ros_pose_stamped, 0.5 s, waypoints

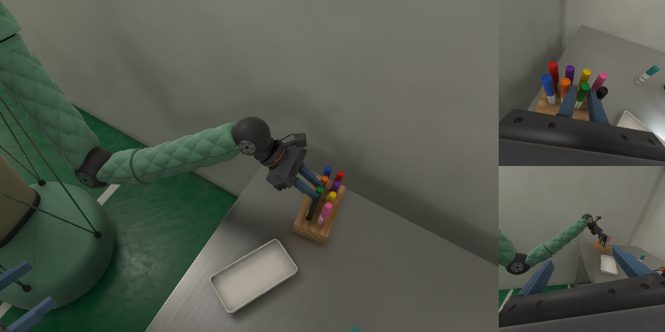R 598 -193 247, 33 94 -7, 88 -28 38, 110. L 973 289 135, 83 3 -55, 3 -100 0, 23. Camera 1003 -213 990, -20 49 -85, 90 44 4
right_pose: {position: {x: 0.5977, y: -0.1926, z: 0.2466}, orientation: {x: -0.503, y: -0.530, z: -0.623, w: 0.278}}
right_gripper: {position: 0.1100}
left_pose: {position: {x: 0.9729, y: 0.2892, z: 0.1350}, orientation: {x: -0.880, y: -0.014, z: -0.474, w: 0.007}}
left_gripper: {position: 0.0229}

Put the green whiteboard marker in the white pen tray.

right_pose: {position: {x: 0.5976, y: -0.1925, z: 0.2468}, orientation: {x: -0.503, y: -0.530, z: -0.623, w: 0.278}}
left_pose: {position: {x: 0.9780, y: 0.2892, z: 0.1289}, orientation: {x: -0.880, y: -0.014, z: -0.475, w: 0.007}}
left_gripper: {position: 0.0000}
